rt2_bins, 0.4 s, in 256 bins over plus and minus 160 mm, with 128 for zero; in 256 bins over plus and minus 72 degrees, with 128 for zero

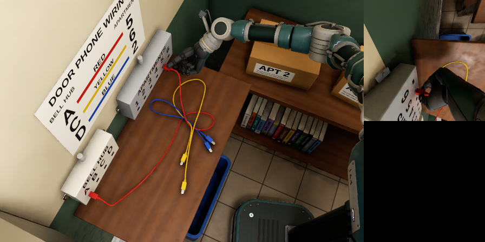R 545 -443 104, 83 56 -4, -2 -5 -100, 1, tips 14 35 124, 16 57 126, 7 45 63, -10 43 56, -22 41 51. Base. Camera 413 199 1112, 6 -40 -91, -99 -13 -1

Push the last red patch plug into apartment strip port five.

0 130 127 128 129 130 125 255 127 129 128 128 128 128 128 128 128 128 128 128 128 128 128 128 128 128
